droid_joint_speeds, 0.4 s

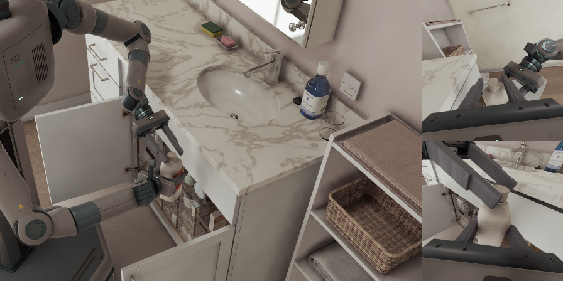R joints 30 12 -60 83 -99 42 -57, 511 190 662, 3 90 -43, 100 -3 0, 67. L joints 18 58 -65 131 -25 -40 -107, 514 174 763, 81 -44 -38, -49 -87 -3, 56. Torso joints 797. Camera 1013 -1008 1950, -22 72 -65, 93 36 8

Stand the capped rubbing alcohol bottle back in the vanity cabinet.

[0.00, 0.00, 0.00, 0.00, 0.00, 0.00, 0.00, 0.51, -0.34, -0.43, 0.14, -0.04, -0.62, -0.65, 0.19, 0.56, 0.000]
